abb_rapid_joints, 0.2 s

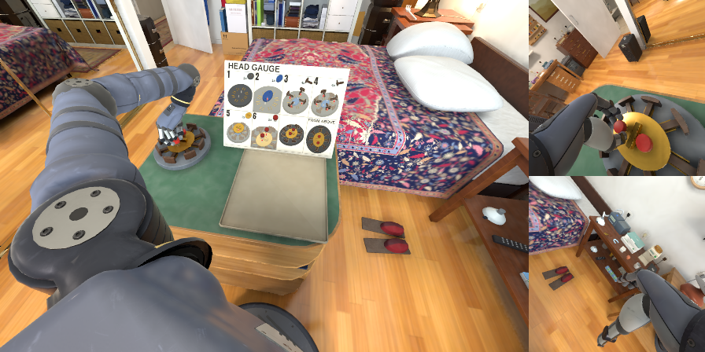R joints 113 43 -93 108 -107 104 -84, 540 -212 294, -1 0 -100, 80 -60 0, 96, tips 15 -12 123, 21 106 124, 4 106 125, -13 107 122, -28 104 102. L joints 85 77 -101 62 83 -110 158, 347 667 68, 0 0 -100, 99 -10 0, 20, tips 16 -30 125, 24 -65 126, 7 -65 126, -10 -40 66, -21 -39 60. Torso joints 598. Base. Camera 109 49 554, 49 41 -77, 64 -77 0
T_ROB_R: MoveAbsJ [112.6,42.6,-92.6,108.1,-107.0,103.6,-83.5], vmax, fine, tool0;
T_ROB_R: g_MoveTo 96.0;
T_ROB_R: Set_thumb [14.9,-12.0,123.1];
T_ROB_R: Set_index [21.1,105.7,124.2];
T_ROB_R: Set_middle [3.9,106.3,125.3];
T_ROB_R: Set_ring [-12.5,106.7,121.6];
T_ROB_R: Set_little [-28.2,104.4,102.2];
T_ROB_L: MoveAbsJ [85.3,76.8,-100.8,62.0,82.8,-110.5,158.0], vmax, fine, tool0;
T_ROB_L: g_MoveTo 20.4;
T_ROB_L: Set_thumb [15.6,-29.7,124.9];
T_ROB_L: Set_index [23.8,-65.1,125.8];
T_ROB_L: Set_middle [6.7,-65.1,125.6];
T_ROB_L: Set_ring [-9.8,-39.7,66.4];
T_ROB_L: Set_little [-21.0,-38.8,59.7];
Set_torso [597.7];
Set_base [0.0,0.0,0.0];

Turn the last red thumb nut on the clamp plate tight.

T_ROB_R: MoveAbsJ [112.6,42.5,-92.6,108.0,-107.0,103.6,-83.5], vmax, fine, tool0;
T_ROB_L: MoveAbsJ [85.3,77.3,-100.9,63.4,81.8,-109.9,156.7], vmax, fine, tool0;
T_ROB_L: g_MoveTo 4.9;
T_ROB_L: Set_thumb [15.5,-32.1,124.5];
T_ROB_L: Set_index [23.8,-60.5,125.4];
T_ROB_L: Set_middle [6.7,-63.5,125.1];
T_ROB_L: Set_ring [-9.8,-40.2,65.9];
T_ROB_L: Set_little [-20.7,-38.7,59.6];
